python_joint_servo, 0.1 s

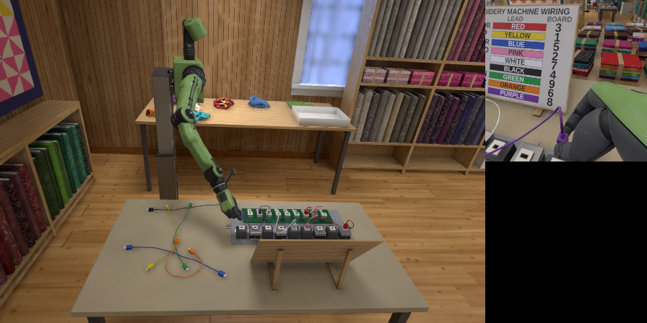R joints -43 70 59 -12 161, 248 -766 971, 55 -5 -83, -11 -99 -1, 2, tips 16 36 124, 16 60 125, 7 45 63, -10 43 56. Torso joints 885. Base. Camera 39 -1774 1801, 18 86 -47, 98 -17 6
arm.servo_j([-0.757, 1.228, 1.030, -0.207, 2.811])
arm.gripper.move(0.002)
arm.move_thumb(0.016, 0.036, 0.124)
arm.move_index(0.016, 0.060, 0.125)
arm.move_middle(0.007, 0.045, 0.063)
arm.move_ring(-0.010, 0.043, 0.056)
torso.move(0.885)
base.move(0.000, 0.000, 0.000)

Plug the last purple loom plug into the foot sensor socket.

arm.servo_j([-0.630, 1.147, 0.986, -0.224, 2.686])
arm.gripper.move(0.000)
arm.move_thumb(0.017, 0.047, 0.120)
arm.move_index(0.018, 0.048, 0.121)
